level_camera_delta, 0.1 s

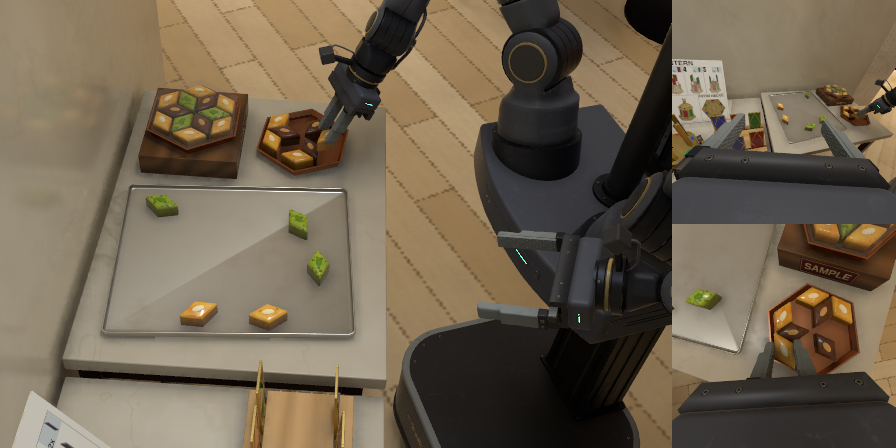R 49 1027 1188, -43 89 -16, -35 0 94, 28. L 251 800 667, -90 29 32, 33 -2 94, 110. Base. Camera 1104, 4 73 68, 100 -6 0

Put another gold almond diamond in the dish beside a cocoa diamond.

R502502502500500500499 L500500500 B500500500
